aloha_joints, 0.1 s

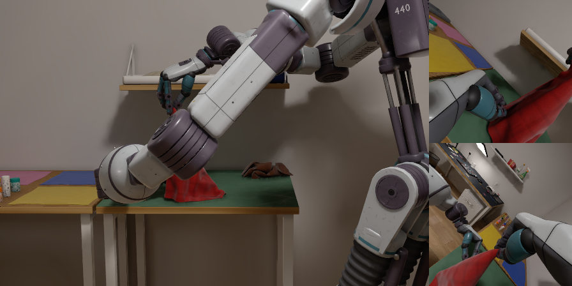R joints 77 28 -76 115 36 -61 28, 629 142 1042, 29 5 -96, 54 82 21, 0, tips 19 51 153, 30 63 155, 6 60 154. L joints 31 43 -38 78 139 -42 -22, 651 181 831, -15 -96 -25, -99 16 -1, 0, tips 22 -48 155, 30 -66 156, 6 -62 155. Torso joints 541. Base. Camera -784 1398 1202, 69 -71 -14, -72 -70 -1
[0.549, 0.748, -0.659, 1.361, 2.430, -0.739, -0.383, 0.00, 0.022, -0.048, 0.155, 0.030, -0.066, 0.156, 0.006, -0.062, 0.155, 1.344, 0.484, -1.325, 2.000, 0.634, -1.072, 0.494, 0.00, 0.019, 0.051, 0.153, 0.030, 0.063, 0.155, 0.006, 0.060, 0.154, 0.541, 0.000, 0.000, 0.000]

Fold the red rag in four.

[0.549, 0.748, -0.659, 1.361, 2.430, -0.739, -0.383, 0.00, 0.024, -0.070, 0.147, 0.029, -0.051, 0.150, 0.007, -0.055, 0.152, 1.344, 0.484, -1.326, 2.000, 0.634, -1.072, 0.493, 0.00, 0.024, 0.069, 0.146, 0.029, 0.048, 0.149, 0.007, 0.055, 0.151, 0.541, 0.000, 0.000, 0.000]
